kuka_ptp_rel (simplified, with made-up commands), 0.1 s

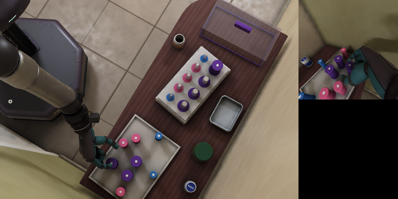R joints -1 60 8 102 30 -43 43, 667 37 96, 63 37 -68, 51 -86 0, 30, tips 15 16 124, 15 78 125, 6 44 74, -10 40 66, -22 39 59. Torso joints 788. Base. Camera 785 86 1463, -13 12 -98, 67 75 0

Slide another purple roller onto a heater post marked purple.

PTP_REL {A1 0.30, A2 -0.03, A3 0.00, A4 0.00, A5 -0.16, A6 -0.01, A7 0.22}
GRIP(30.1)
